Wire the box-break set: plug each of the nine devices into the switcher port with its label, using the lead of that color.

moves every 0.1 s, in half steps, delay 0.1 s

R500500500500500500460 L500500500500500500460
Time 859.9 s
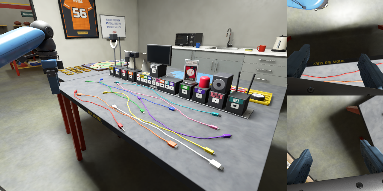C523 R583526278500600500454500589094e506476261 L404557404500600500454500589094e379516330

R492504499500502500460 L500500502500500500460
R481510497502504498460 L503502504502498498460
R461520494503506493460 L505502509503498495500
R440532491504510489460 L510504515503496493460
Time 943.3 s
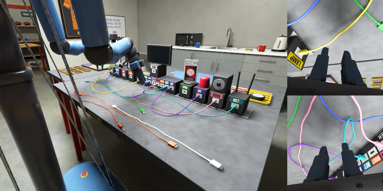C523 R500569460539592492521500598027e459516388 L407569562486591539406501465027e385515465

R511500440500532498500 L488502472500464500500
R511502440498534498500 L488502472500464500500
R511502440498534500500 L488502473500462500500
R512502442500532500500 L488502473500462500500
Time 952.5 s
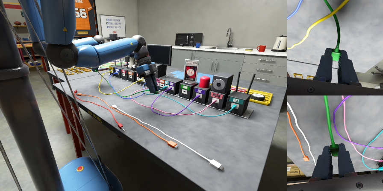C523 R513565416534591476558500582016e432515379 L409565529469590529431500428016e364517462

R530492510500468500500 L560492471498536498500
R530492512500468498500 L561496473498536500500
R530494514500468500500 L563498474498538500500
R531498518500468500500 L565498476500538500500
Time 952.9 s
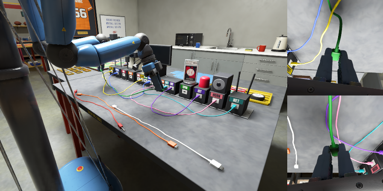C523 R520563417539591485536500593016e432516380 L422563522478591536414500449016e365517463

R532500522500468500500 L567500478500536498500
R532502524500466500500 L568502480498536498500
R532502524500468500500 L570502482498538500500
R530504528500468500500 L570504482500538500500
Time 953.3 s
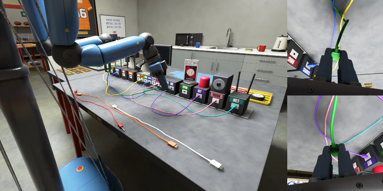C523 R527563422541591495512500599016e435516383 L437563517489591541403500476016e369517465

R531506530500468500500 L572506483500536498500
R531506532500468500500 L573508485498536498500
R531506534500466500500 L573508487498538500500
R531508534500466500500 L573508487500538500500
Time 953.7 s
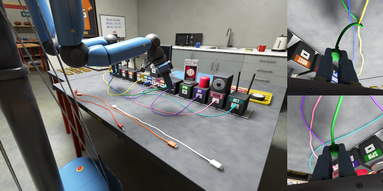C523 R534564428541591505487501599016e440517386 L453564513501591542400499504016e375516466

R532508536500468500500 L573508487500536498500
R530508536500468500500 L573508487500536498500
R529508534500468500500 L575508487498538500500
R529508534500468500500 L573508485498538500500
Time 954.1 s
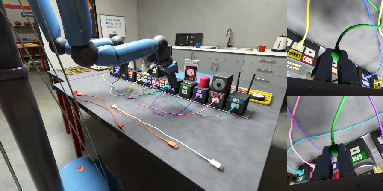C523 R541566436539591515462501593016e448516390 L469567510513591540405499532016e384515468

R531508534500468502500 L573508485500536500500
R529508534500468502500 L573510485500536500500
R529510532500470500500 L569510486498536498500
R524518529500476500500 L557518491498528498500
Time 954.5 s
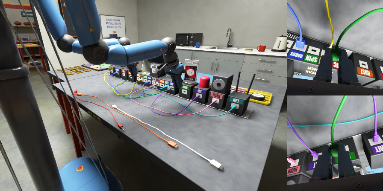C523 R548568444533591524441500580016e457515394 L486569507523591534418499558016e394512470

R520528523500482500500 L542528498500520500500
R515536518 L527536504500512500500
R512540512502496500500 L515540508
R509536509 L509536507
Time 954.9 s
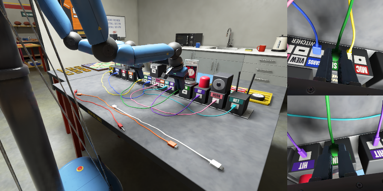C523 R553574449529591528430501571016e464514398 L496575506528591529429499570016e402509472

R505528505 L507528505
R502514502 L503516504
R500504500
hold
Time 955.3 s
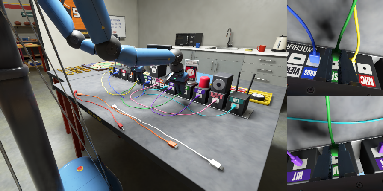C523 R554581451529591529429500571016e466513399 L498581508528591529429500570016e405508473

hold
hold
hold
R503500504 L502498500
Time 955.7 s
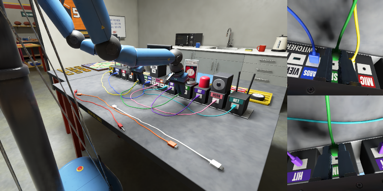C523 R554581451529591529429500571016e466513399 L497581508528591529429500570016e405508473

R505500505 L506498501502500498500
R505500507 L507496503
R505500509 L505496505
R507500509 L507498507
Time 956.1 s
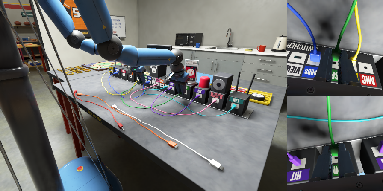C523 R555581452529591529429500571016e467513400 L498581508529591530429500570016e406508473

R507500507 L507500507
R507500507 L507498507
R507500509 L507498507
R509500509 L509500509
